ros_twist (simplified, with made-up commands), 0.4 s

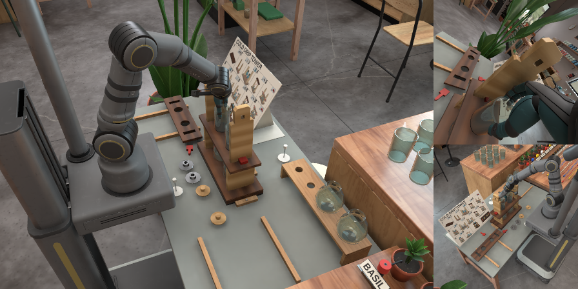R 421 175 246, 1 -1 -100, 50 87 -1, 49, tips 13 8 105, 18 69 105, 3 69 105. Base. Camera 72 -788 1011, 24 70 -67, 94 -34 -3

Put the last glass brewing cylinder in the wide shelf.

twist: {linear: {x: 0.001, y: 0.000, z: -0.002}, angular: {x: 0.00, y: 0.00, z: 0.00}}
gripper: {position: 0.053}
thumb: {thumb_x: -0.004, thumb_y: -0.063, thumb_z: 0.007}
index: {index_x: 0.001, index_y: 0.044, index_z: 0.005}
middle: {middle_x: -0.001, middle_y: 0.026, middle_z: 0.003}
cmd_vel: {linear: {x: 0.000, y: 0.000}, angular: {z: 0.000}}
